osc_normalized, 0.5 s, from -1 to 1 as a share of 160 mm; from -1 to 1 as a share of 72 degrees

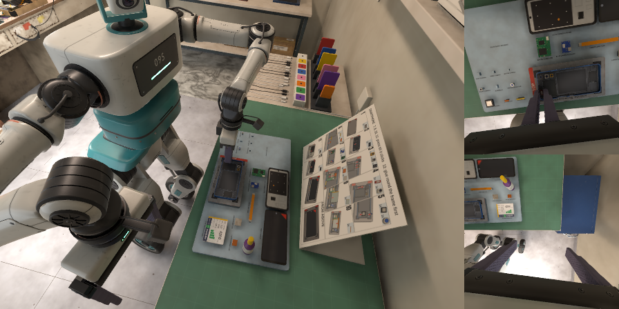R 338 -434 1014, 0 0 -100, 0 -100 0, 128. L 366 8 845, 0 0 -100, 19 -98 0, 10. Base. Camera 530 -505 1505, -18 62 -77, 93 35 6

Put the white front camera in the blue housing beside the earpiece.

[0.000, 0.000, 0.000, 0.000, 0.000, 0.000, -1.00, -0.002, 0.022, 0.071, 0.000, 0.001, 0.028, 0.73, 0.000, 0.000, 0.000]
